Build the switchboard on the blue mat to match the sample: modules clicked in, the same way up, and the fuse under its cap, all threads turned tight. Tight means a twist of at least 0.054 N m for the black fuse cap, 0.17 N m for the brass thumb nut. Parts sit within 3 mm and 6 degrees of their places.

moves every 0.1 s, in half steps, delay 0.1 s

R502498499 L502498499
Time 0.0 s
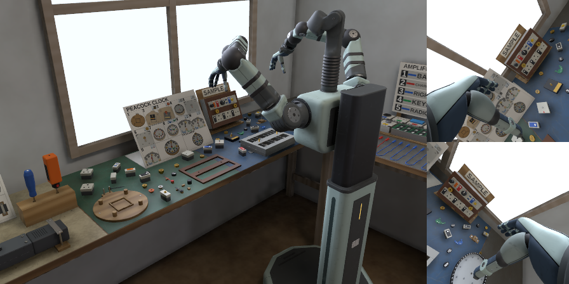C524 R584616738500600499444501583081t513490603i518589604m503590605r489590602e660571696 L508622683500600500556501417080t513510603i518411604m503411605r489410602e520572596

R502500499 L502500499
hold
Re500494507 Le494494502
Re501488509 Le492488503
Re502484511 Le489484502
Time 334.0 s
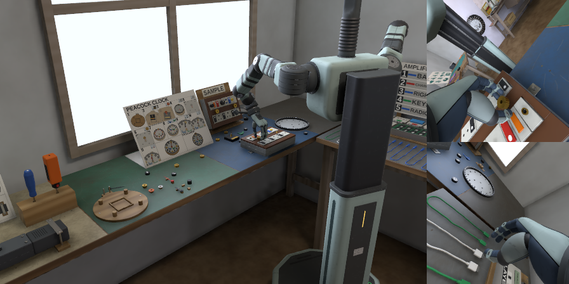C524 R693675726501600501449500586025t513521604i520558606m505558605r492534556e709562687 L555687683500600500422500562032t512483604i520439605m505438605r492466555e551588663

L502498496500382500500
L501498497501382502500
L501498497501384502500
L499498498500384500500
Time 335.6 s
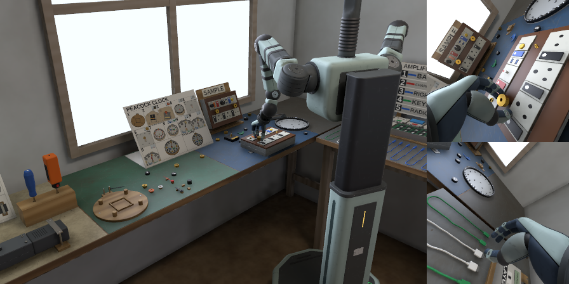C524 R693676726501600501449500586025t513521604i520558606m505558605r492534556e709562687 L556687683501600500557499418032t512483604i520439605m505438605r492466555e561573663

L497502499499404503500
L499502498498390501500
L499500498498382501500
L499500498498380501500
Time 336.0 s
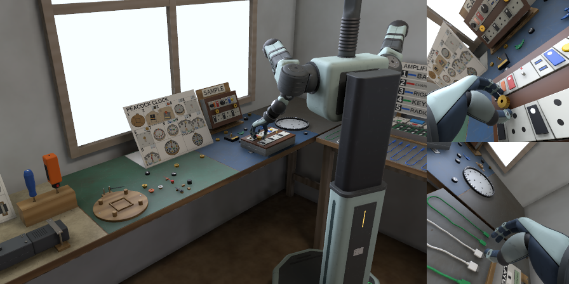C524 R693675726501600501449500586025t513521604i520558606m505558605r492534556e709562687 L556687683500600500597500477032t512483604i520439605m505438605r492466555e567578666

L501500497498382501500
L501500497500386500500
L499500498500396500500
L498498497500412500500t500499500i500501500m500502500e497530502
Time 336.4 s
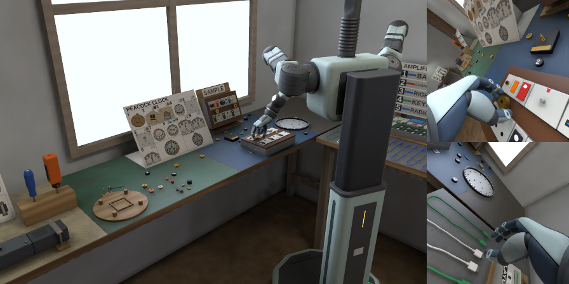C524 R693676726501600501449500586025t513521604i520558606m505558605r492534556e709562687 L556687683500600500581500559032t512483604i520439605m505438605r492466555e565587667

L499498496500448500500t500496500i500504500m500505500
L501498497500482500500t500492500
Lt500496500i500504500m500505500
Lt500497500i500504500m500505500
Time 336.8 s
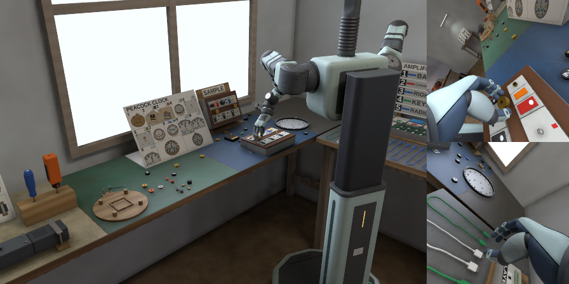C524 R693676726501600501449500586025t513521604i520558606m505558605r492534556e709562687 L556687683500600500558500582023t512478604i520442605m505443605r492466555e565589667

Lt500502500i500504500m500505500
Li500504500m500503500
Lt501490498i499503499m500505498r500500499
L499500498t502478493i498508497m499509495r500500497
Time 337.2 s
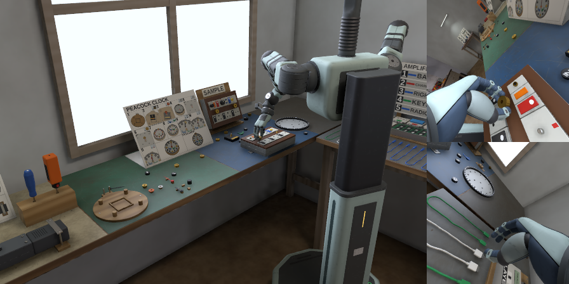C524 R693675726501600501449500586025t513521604i520558606m505558605r492534556e709562687 L556687683500600500558500582020t512479604i520446605m505446606r492466555e564589667

Lt503471488i498512495m499513493
L498500497500506500500t503473489
L499498496500530500500t503473489i498513495m499515493r500500498
L499498496500562500500r500500498
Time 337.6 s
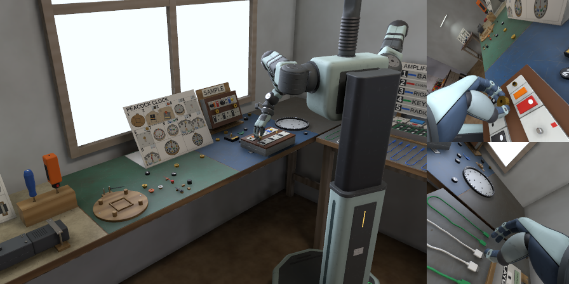C524 R693676726501600501449500586025t513521604i520558606m505558605r492534556e709562687 L556687683500600500561500579015t513475604i520448604m505447604r492466552e565588667

L499498496500590500500r500500498
L499498496500608500500t501473488m501513494r500500498
L498500494500616500500
L498500494499616498500t499474489r500499498e495470493
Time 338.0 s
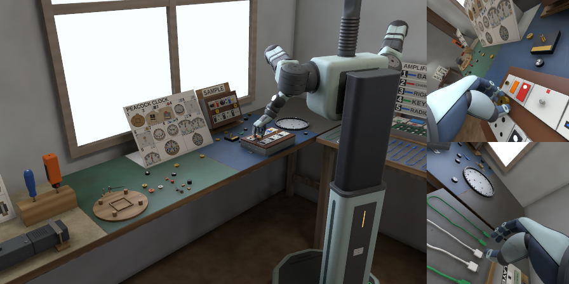C524 R693676726501600501449500586025t513521604i520558606m505558605r492534556e709562687 L556687683500600500598500522014t515475604i519447604m504448604r492466550e570579666

L498500494499618498500
L498500494501616497500e470478492
L498498494502600499500t498475490i499512496r500499499
L498498494502584499500
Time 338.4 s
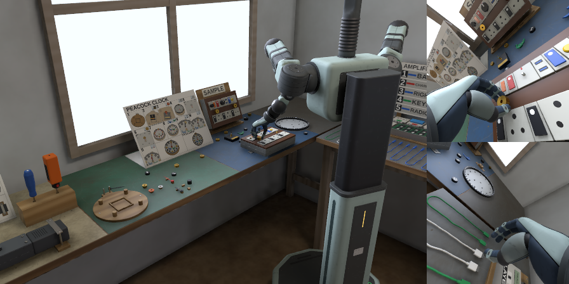C524 R693675726501600501449500586025t513521604i520558606m505558605r492534556e709562687 L556687683500600500581500442015t514475604i519447604m504448605r492465548e564574664

L498500494500578500500t498476490m500512495
L498500494500572500500t498477491
L498500494499568498500t498478491i499512496r500500499
L498500494499568498500
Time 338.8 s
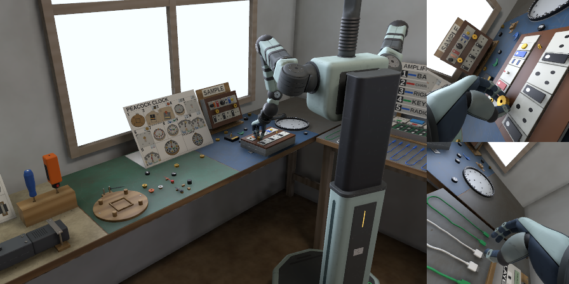C524 R693676726501600501449500586025t513521604i520558606m505558605r492534556e709562687 L556687683500600500538500408015t513474604i519447605m504447605r492464547e553570661

L497500495501570497500t498480492i499511496
L497498495502576499500
L497498495502582499500i498510497
L498498497501592497500t499481493
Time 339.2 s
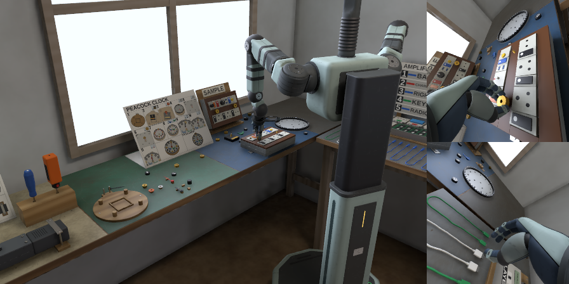C524 R693676726501600501449500586025t513521604i520558606m505558605r492534556e709562687 L556687683499600500487500401015t511474604i521447605m504446606r492464547e543571657

L498498497501606497500t500481493
L496498498502616499500
L496498498502620499500t501482493i499508497m500512494
L496498498500620500500t501482494
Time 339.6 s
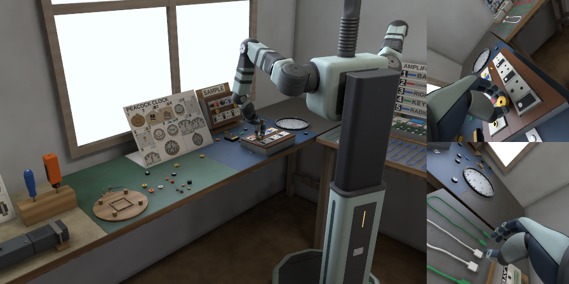C524 R693675726501600501449500586025t513521604i520558606m505558605r492534556e709562687 L556687683500600500421500438015t511475604i520448605m504446606r492464547e541576657

L498498497500620500500m500512495
L498498497500620500500
L498498497500618500500t501480493m500512495
L499498498500618500500
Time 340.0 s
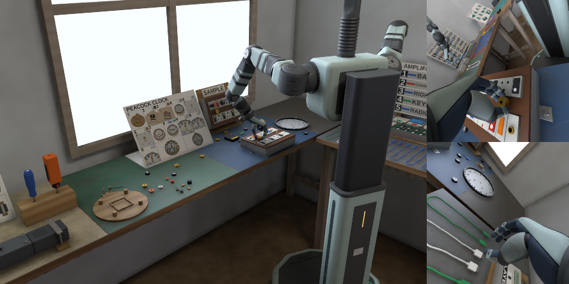C524 R693676726501600501449500586025t513521604i520558606m505558605r492534556e709562687 L555687683500600501405500531015t511475604i520448604m504446605r492464547e548585662

L499498498500616500500
L501498497500610500500
L501498497500598500500
L501498497500572500500
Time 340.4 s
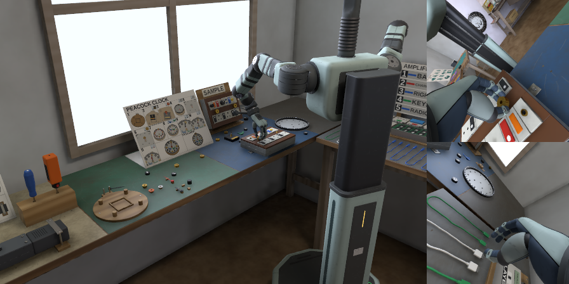C524 R693675726501600501449500586025t513521604i520558606m505558605r492534556e709562687 L555687683500600500450500586015t511475604i520448604m504446605r492464547e561593666

L502498496500534500500
hold
hold
hold
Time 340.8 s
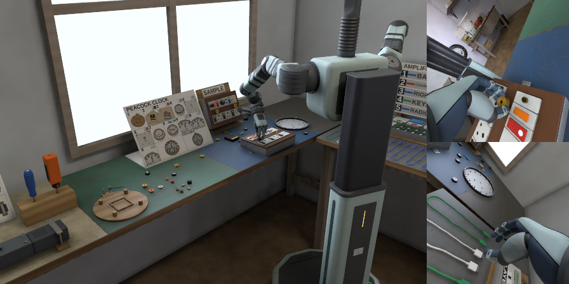C524 R693675726501600501449500586025t513521604i520558606m505558605r492534556e709562687 L555687683500600500472500596015t511475604i520448604m504447605r492464547e565594667

Lt501489497i499504499m500506498
Lt501500500i500500501m500501500
Lt500501500i500499500m500499500
L499498496
